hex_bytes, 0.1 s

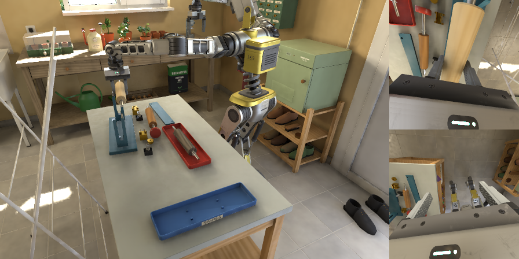R 12 308 1770, 0 100 0, 76 0 64, 110. L -359 486 1171, 1 100 1, -96 1 -28, 44. Base. Camera 720, 0 51 86, 100 0 0

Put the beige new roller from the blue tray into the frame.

8008008008008008000007FC84A8C0800800800B02800800800
